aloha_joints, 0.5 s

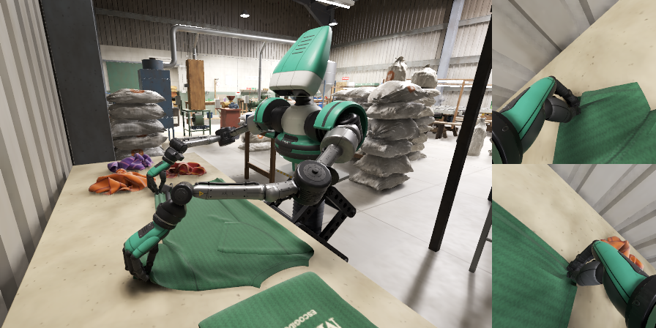R joints 55 53 -51 94 44 -62 37, 606 -276 837, 1 0 -100, 100 0 1, 0, tips 15 40 125, 22 51 126, 5 50 125, -12 47 122, -28 49 109. L joints 71 26 -56 55 43 -58 26, 721 217 836, 1 0 -100, -100 -1 -1, 0, tips 15 -40 125, 22 -51 126, 8 -50 125, -12 -47 122, -28 -49 109. Torso joints 226. Base. Camera 742 776 1268, -46 -84 -29, -88 48 1
[1.241, 0.457, -0.981, 0.968, 0.753, -1.007, 0.456, 0.00, 0.015, -0.040, 0.125, 0.022, -0.051, 0.126, 0.008, -0.050, 0.125, -0.012, -0.047, 0.122, -0.028, -0.049, 0.109, 0.961, 0.918, -0.892, 1.635, 0.772, -1.082, 0.638, 0.00, 0.015, 0.040, 0.125, 0.022, 0.051, 0.126, 0.005, 0.050, 0.125, -0.012, 0.047, 0.122, -0.028, 0.049, 0.109, 0.226, 0.000, 0.000, 0.000]

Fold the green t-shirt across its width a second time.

[1.268, 0.492, -1.001, 1.026, 0.781, -1.059, 0.463, 0.00, 0.020, -0.079, 0.102, 0.019, -0.027, 0.114, 0.005, -0.038, 0.119, -0.012, -0.047, 0.122, -0.028, -0.049, 0.109, 0.954, 0.943, -0.883, 1.676, 0.759, -1.083, 0.657, 0.00, 0.021, 0.080, 0.103, 0.018, 0.027, 0.114, 0.005, 0.040, 0.120, -0.012, 0.047, 0.122, -0.028, 0.049, 0.109, 0.226, 0.000, 0.000, 0.000]
